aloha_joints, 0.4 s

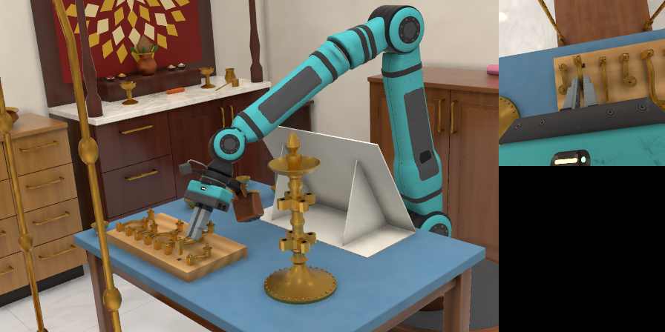R joints -8 5 115 25 29 141, 762 147 74, 51 28 -82, 48 -88 0, 8. Base. Camera 1002 1486 642, -27 -92 -29, -95 30 -7
[-0.143, 0.079, 2.005, 0.428, 0.510, 2.463, 0.07, 0.000, 0.000, 0.000]

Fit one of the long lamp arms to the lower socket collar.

[-0.076, 0.090, 1.933, 0.668, 0.752, 1.945, 0.00, 0.000, 0.000, 0.000]
